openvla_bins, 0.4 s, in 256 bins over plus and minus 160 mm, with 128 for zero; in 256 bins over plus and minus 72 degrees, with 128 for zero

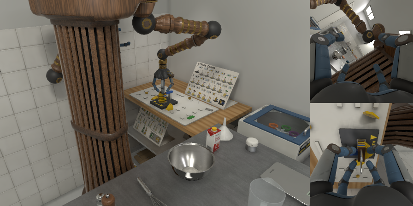R 63 -104 1854, 2 90 43, -100 -2 9, 53, tips 0 -36 179, 36 0 178, 1 36 179, -36 0 179. L -251 -431 1647, 65 2 -76, 1 -100 -1, 138, tips 0 79 179, 78 0 179, 0 -79 179, -78 0 179. Base. Camera 1714, -2 -90 -44

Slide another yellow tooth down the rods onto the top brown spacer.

128 86 105 128 128 128 55 128 132 128 125 128 128 127 123 128 131 128 128 128 128 128 128 128 128 180 128 128 128 128 128 128 128 128 128 128 128 128 128 128 128
